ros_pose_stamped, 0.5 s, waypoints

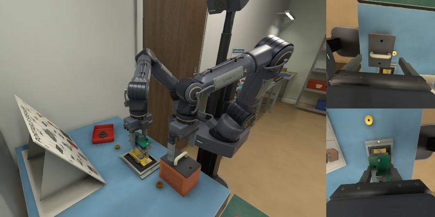R 531 -43 107, 0 0 -100, -100 1 0, 48. L 481 147 148, 0 0 -100, 100 -1 0, 109. Base. Camera 859 395 499, -67 -63 -40, -70 71 6
right_pose: {position: {x: 0.5307, y: -0.0428, z: 0.1069}, orientation: {x: 0.705, y: -0.709, z: 0.001, w: 0.001}}
right_gripper: {position: 0.0481}
left_pose: {position: {x: 0.4813, y: 0.1471, z: 0.1484}, orientation: {x: 0.710, y: 0.704, z: 0.002, w: 0.002}}
left_gripper: {position: 0.1095}
base: {forward: 0.0000, left: 0.0000, turn_left: 0.000}

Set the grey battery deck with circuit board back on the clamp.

right_pose: {position: {x: 0.5307, y: -0.0428, z: 0.0969}, orientation: {x: 0.705, y: -0.709, z: 0.006, w: 0.005}}
right_gripper: {position: 0.0429}
left_pose: {position: {x: 0.4821, y: 0.1466, z: 0.1480}, orientation: {x: 0.712, y: 0.703, z: 0.006, w: -0.004}}
base: {forward: -0.0002, left: 0.0001, turn_left: 0.000}
